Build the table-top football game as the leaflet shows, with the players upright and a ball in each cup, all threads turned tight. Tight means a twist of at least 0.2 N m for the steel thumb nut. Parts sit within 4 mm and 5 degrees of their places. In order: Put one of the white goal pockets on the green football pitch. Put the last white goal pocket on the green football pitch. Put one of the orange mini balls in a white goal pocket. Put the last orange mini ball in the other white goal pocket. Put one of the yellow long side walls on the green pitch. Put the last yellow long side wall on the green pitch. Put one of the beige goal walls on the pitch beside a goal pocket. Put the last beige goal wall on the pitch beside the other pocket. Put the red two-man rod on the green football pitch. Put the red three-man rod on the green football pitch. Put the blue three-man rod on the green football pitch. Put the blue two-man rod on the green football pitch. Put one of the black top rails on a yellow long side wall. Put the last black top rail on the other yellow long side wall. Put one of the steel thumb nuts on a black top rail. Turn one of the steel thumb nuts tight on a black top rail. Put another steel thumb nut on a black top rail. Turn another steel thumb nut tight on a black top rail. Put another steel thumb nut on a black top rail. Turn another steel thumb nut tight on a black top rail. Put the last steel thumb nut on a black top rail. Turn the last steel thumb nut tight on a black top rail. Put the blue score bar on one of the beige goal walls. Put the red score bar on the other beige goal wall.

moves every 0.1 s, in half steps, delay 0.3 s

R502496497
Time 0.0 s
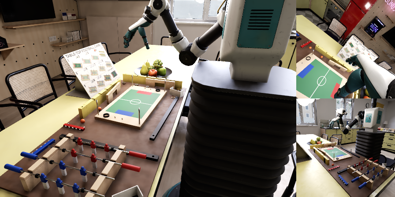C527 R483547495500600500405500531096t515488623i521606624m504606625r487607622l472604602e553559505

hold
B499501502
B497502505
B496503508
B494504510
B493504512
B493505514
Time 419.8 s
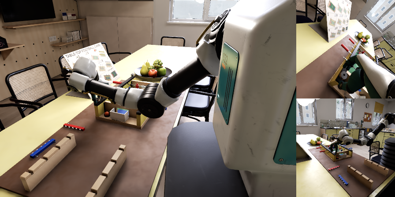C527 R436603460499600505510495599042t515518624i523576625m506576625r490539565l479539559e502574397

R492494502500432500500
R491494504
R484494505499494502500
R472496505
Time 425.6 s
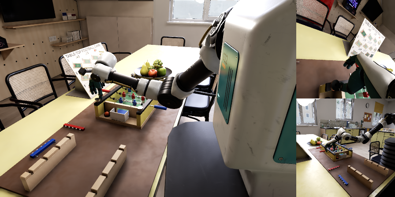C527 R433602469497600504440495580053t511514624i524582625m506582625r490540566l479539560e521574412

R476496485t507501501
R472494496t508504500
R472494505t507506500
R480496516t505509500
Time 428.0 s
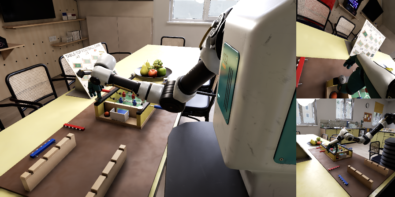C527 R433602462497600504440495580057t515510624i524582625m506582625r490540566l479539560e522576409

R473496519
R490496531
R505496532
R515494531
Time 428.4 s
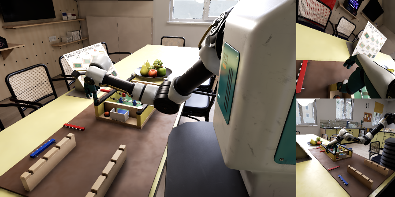C527 R428602461497600504440495580056t515511625i524582625m506582625r490540566l479539560e515575406

R521496523
R526498515t493499499
R531498506t492497499
R533498493t492494500
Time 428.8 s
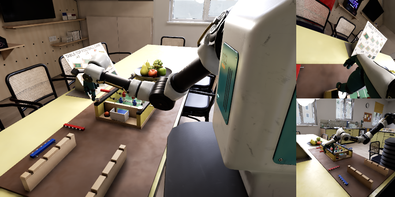C527 R426602468497600504440495580055t520512625i524582625m506582625r490540566l479539560e513572408

R528498483t494492500
R519498474t497490500
R508498470t500491500
R498498471
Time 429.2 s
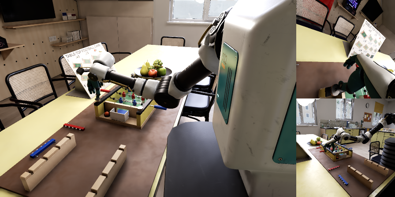C527 R431602470496600504440495580049t515518624i524582625m506582625r490540566l479539560e518573412

R487496474t503498500
R479496484t503501501
R477496492t504503501
R476496503t504505501
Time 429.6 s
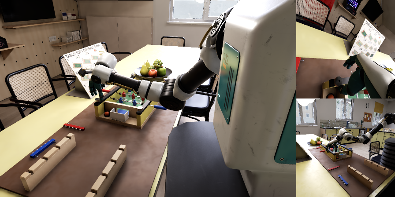C527 R433602465497600504440495580060t511507624i524582625m506582625r490540566l479539560e521575410

R480496512t504508500
R485496519t503510500
R495496525t501512500
R507494529t498511500
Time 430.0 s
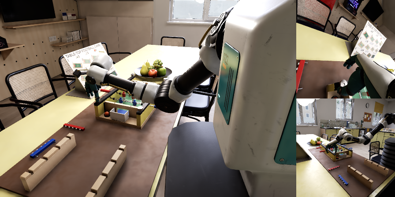C527 R429602463497600504440495580064t513503624i524582625m506582625r490540566l479539560e516575407

R518494526t496509500
R527496517t494504500
R531498506t494500500
R529496493t496498500
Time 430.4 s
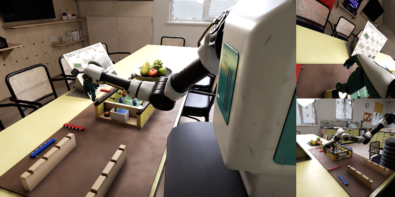C527 R426602467497600504440495580054t520513624i524582625m506582625r490540566l479539560e513573408

R525496484t498495500
R515496476t500493500
R507498472t501492500
R496496470t503493500
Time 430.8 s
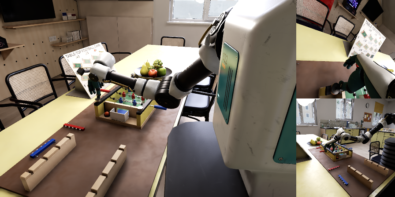C527 R432602470497600504440495580048t513519624i524582625m506582625r490540566l479539560e518573411

R486496472t505493500
R477496480t507495501
R473494492t508499501
R472494501t507503501
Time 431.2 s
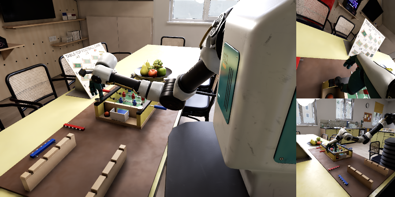C527 R434602466497600504440495580053t510514624i524582625m506582625r490540566l479539560e521575411

R477494512t505506500
R485496519t501507500
R495496525t499506500
R507494524t497505500
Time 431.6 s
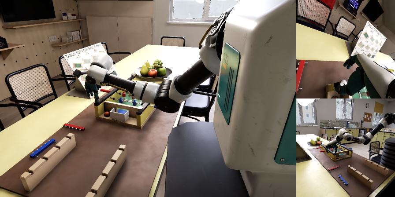C527 R429602463497600504440495580062t517505624i524582625m506582625r490540566l479539560e516575407

R518496521t495504500
R525496516t492503500
R532498509t491500500
R531498494t493497500
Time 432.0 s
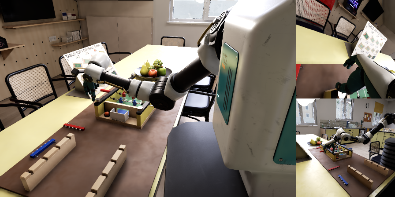C527 R427602467497600504440495580056t522511624i524582625m506582625r490540566l479539560e513572408

R528498483t494494500
R519498474t496492500
R509498468t499493500
R502496464t502494500
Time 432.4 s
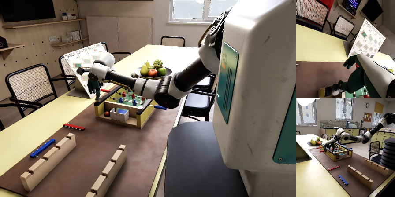C527 R431602470497600504440495580049t516518624i524582625m506582625r490540566l479539560e518573412

R498494467t504496500
R497496480t505498500
Rt503501500
Rt502503500
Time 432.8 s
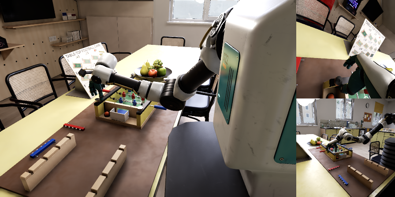C527 R434602465497600504440495580057t510510624i524582625m506582625r490540566l479539560e522575410

hold
hold
R490496494
R475496491
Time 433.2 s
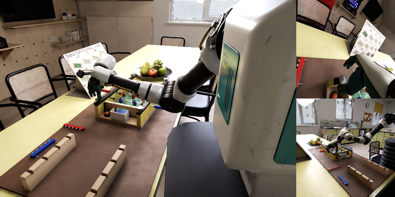C527 R433602462497600504440495580058t515509624i524582625m506582625r490540566l479539560e521576409

R470494500
R475494516
R484496525
R492496527t498503500
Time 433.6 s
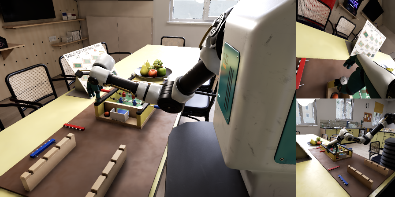C527 R431602462497600504440495580057t515510624i524582625m506582625r490540566l479539560e519576408

R503496527
R513496526t496504500
R523496520t493504500
R532496513t491501500
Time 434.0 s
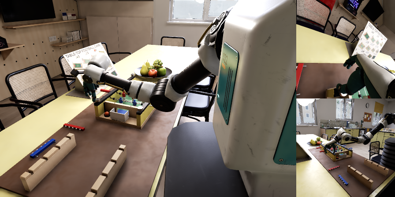C527 R426602465497600504440495580058t518509624i524582625m506582625r490540566l479539560e513573407

R534496501t491498500
R529498489t493495500
R522498478t497494500
R513496473t502497500
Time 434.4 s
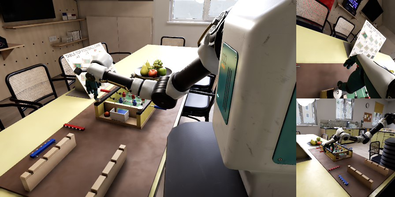C527 R429602470496600504440495580050t517517624i524582625m506582625r490540566l479539560e516572411

R504496468t504498500
R499496465t505498500
R498496471t506498500
Rt507500500
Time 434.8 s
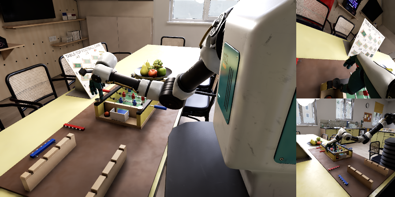C527 R434602467497600504440494580055t510512624i524582625m506582625r490540566l479539560e521574412

R500498496t502501500
Rt500501500
R501496498t499501500
R502494497500490500500t499503500i500499500m500499500
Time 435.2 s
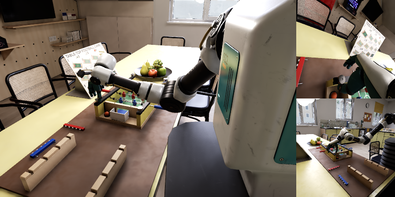C527 R433602462497600504440495580057t516510624i524582625m506582625r490540566l479539560e522576409

R502494492498462499500t499508500i500496500m500496499r500500499l500500499
R502496488498434499500t499501500i500499500m500499500r500500501l500500501
R503496486499412497500t500505500i500497500m500497500r500500499l500500499
R505496487499402497500t500510499i500495500m500495500r500500497l500500498
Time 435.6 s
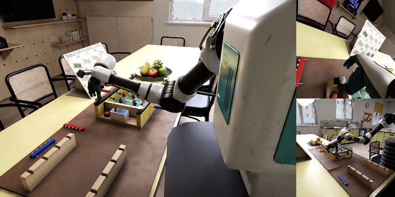C527 R433602462497600504438495579055t516511624i524582625m506582625r490540566l479539560e522576410

R506496490498402499500t501517497i499491499m500492498r500500497l501500497
R507496492498406499500t500502500i500496500m500496500r500500502l500500501
R506494494498408499500i500501500m500501500r500500503
R506494497499408497500t500503500i500499500m500499500r500501500l500501500
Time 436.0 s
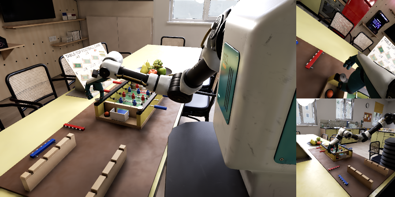C527 R434603460498600502406497535045t515518624i524578625m506578625r490540564l479539559e530570420

R506496497499414497500t500512498i500494499m500494499r500500497l501500497
R506498497501422498500t499499501i500500501m500500501r500500499l501500500
R505496496500446500500t499496501i501497501m500497501r500500502
R503496495500474500500i500497500m500497501l500500502
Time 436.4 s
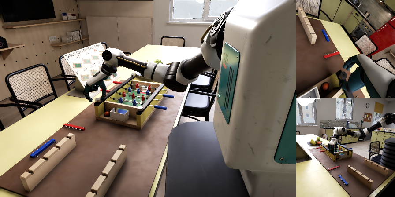C527 R435603459499600500404499471037t516522624i523574625m506574624r490540565l478539559e524561425

Rt500498500i500494499
Ri500494500m500495500
Rm500495500
Ri500496500m500495500
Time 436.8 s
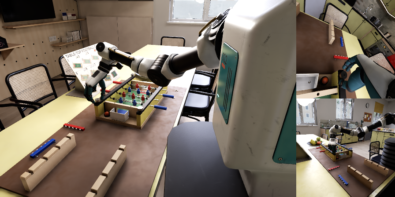C527 R435603459500600499423500437032t515523624i524570626m506570625r490540565l479539559e511555423

Ri500494500m500495500
Rm500495500
Rt500502500i500499500m500499500
Rt501508499i499497498m500498498r500500499l500500499
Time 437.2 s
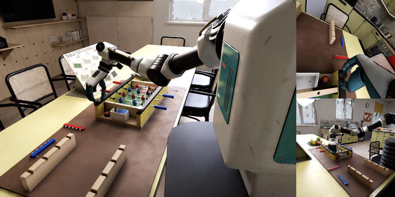C527 R436603459500600500423500436027t515522624i524564626m506564625r490540566l479539559e511555423

Rt501515497i499494497m500495497r500500497l500500497
Rt501517495i498492497m500492496l501500497
Rt501514496i498492497r500500497
Rt501514496i498490497m499491497r500500497l501501498
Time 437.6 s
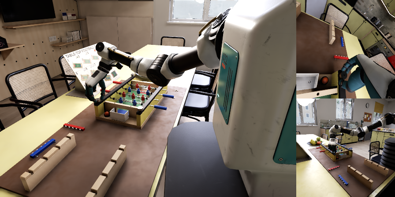C527 R435603459500600500423500436022t515524624i524562626m506562625r490540566l479539559e511555423

R503494499502518501500l500500498
R503494499502542501500r500500497l500500498
R504496500500566500500l500500498
R505496498500580500500r500501497l500501498
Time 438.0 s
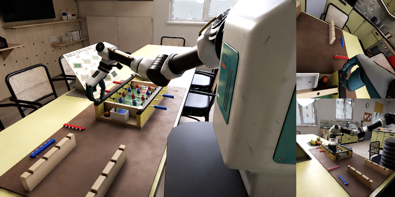C527 R436603459500600500423500436017t515529623i523562625m506561625r490540562l479540556e511555423

R504494497500586500500
R504496497500586500500
R504496497500588500500m500491496r499501498l500501499
R504496497502590501500
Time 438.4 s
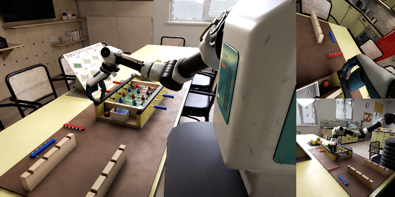C527 R436603459500600500404500472017t515529623i524562625m506561625r490540559l479540553e525561425

R504496497502592501500
R504496497501592498500t502514496r500502499l500501499
R502494497501592498500
R503494495501594498500
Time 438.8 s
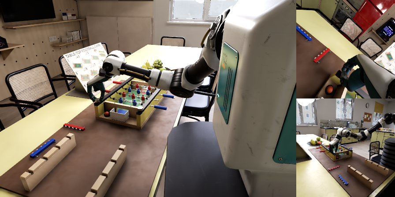C527 R436603459500600499405500532017t515529623i524561625m506561625r490542556l478541552e532569421

R503494495500594500500
R503494495501594498500
R503494495501592498500
R503494495501592498500
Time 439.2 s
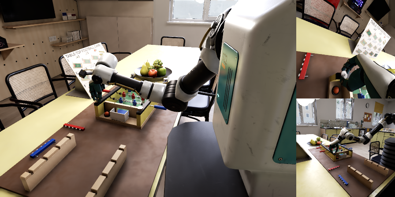C527 R436603459500600500443500582017t515529623i524562625m506561625r490543556l478542551e522577409

R503494495501592498500
R503494495501594498500t505514496
R501494494501588498500
R501494494500578500500
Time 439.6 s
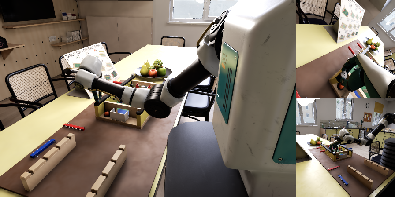C527 R436603459499600500503500600017t513529623i524561625m506561625r490543556l478542551e506575399

R501494494500554500500
R501494494500528500500
Rt509514497
hold
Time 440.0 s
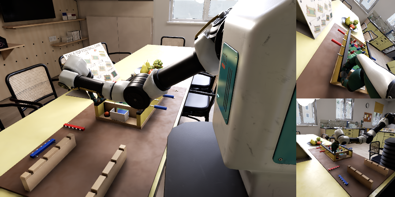C527 R436603459500600500559500581017t512529623i524561625m506561625r490543556l478542551e490562395

hold
Rt505508499i499495499m500495498
Rt499500500i500499500m500499500
Rt500498500i500502500m500502500
Rt500496499i500504499m500504499
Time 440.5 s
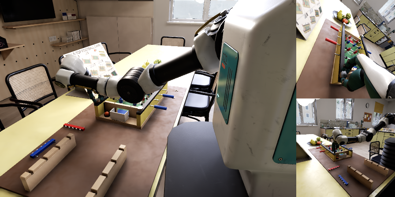C527 R436603459500600500568500573017t512528624i524560625m506561625r490543556l478542551e486558395

Rt501494499i500508499m500507499r500499502l500499501
R502496497t502497501i499508500m500507500r500496504l501498505
Rt503499501m500504500r500499505l500499503
Ri500501500m500501500r500499503l501498505
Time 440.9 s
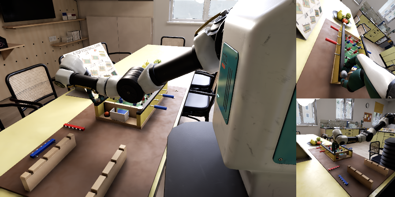C527 R436603459500600500568500573024t511525623i524564625m506565625r490543556l478542551e486558395

R503494499500488500500t502501500i500499500r500501504l500500503
R502494497500466500500
R502496497500442500500r500501503l500500502
R502496497500426500500r500500502
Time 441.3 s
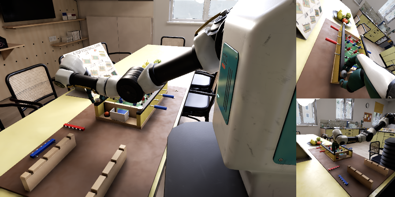C527 R436603459500600500568500574032t514523624i524570625m506570625r490541561l478540556e486558395

R504496497500422500500
R503496499502428501500r500499501l501500501
R503498499502448501500t500504500i500496500m500496500r500499502l501499501
R501496498500476500500
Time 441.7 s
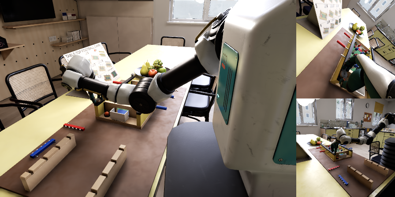C527 R436603459500600500532500595031t515524624i523570625m506570625r490541564l478540558e495568396

Rt500504500i500496500m500496500
R501496498t500503500i500496500m500496500
Rt500503500i500496500m500496500
Rt500503500i500496500m500500501
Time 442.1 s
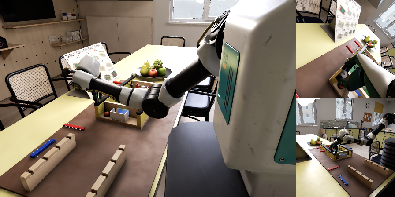C527 R436603459500600500502500600024t515527624i523566625m506567625r490540566l479539560e506575398

Rt500504499i500498499m500498499
Rt501516495i499493497m499492496r500500497l500501498
Rt503526490i498488496m499487494l501500497
Rt502521493i498490497m500490496r500500497l501500497
R501496498500506500500i498489497m500490496r500500497l501500497
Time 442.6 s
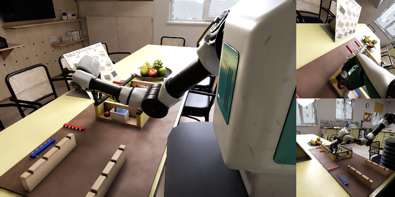C527 R436603459500600500502500600020t515529624i524563625m506565626r490540566l479539560e505575399

R501496498500518500500t502521493m500489496r500500497
R501496498500532500500t502522492r500500497l500500498
R502496497500542500500t503523492r500500497l500500498
R504496497500546500500t504526490i498488496m499487495l500500498
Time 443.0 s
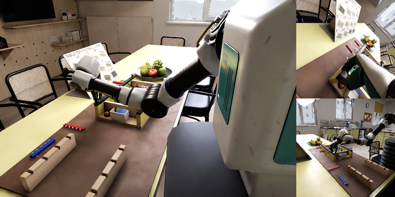C527 R436603459500600500505500600017t515531624i523562625m506564625r490540562l479539556e505575398

R504496497500546500500t506528489i498486495m499485494r500501497l500501498
R504496497500548500500t508528488m499485493
R505496498500548500500l500501499
R506494497500546500500t511528488i496487495r499501499l500501499
